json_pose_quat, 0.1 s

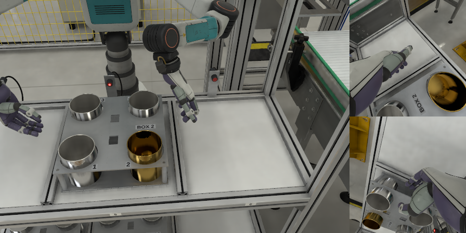R 645 -177 141, 28 90 -33, -7 -33 -94, 50, tips 15 15 122, 21 80 123, 4 80 123, -13 80 119, -28 82 106. L 648 199 148, 24 -40 -88, -8 -92 40, 0, tips 64 -96 80, 23 -88 109, 5 -93 116, -14 -87 111, -33 -76 96. Camera 1269 150 733, -73 7 -68, 9 100 1
{"right": {"position": [0.645, -0.177, 0.141], "rotation": [0.570, -0.809, 0.109, -0.093], "gripper": 0.050, "thumb": [0.015, 0.015, 0.122], "index": [0.021, 0.080, 0.123], "middle": [0.004, 0.080, 0.123], "ring": [-0.013, 0.080, 0.119], "little": [-0.028, 0.082, 0.106]}, "left": {"position": [0.648, 0.199, 0.148], "rotation": [0.205, 0.971, -0.013, 0.125], "gripper": 0.000, "thumb": [0.064, -0.096, 0.080], "index": [0.023, -0.088, 0.109], "middle": [0.005, -0.093, 0.116], "ring": [-0.014, -0.087, 0.111], "little": [-0.033, -0.076, 0.096]}}

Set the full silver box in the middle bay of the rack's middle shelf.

{"done": true}
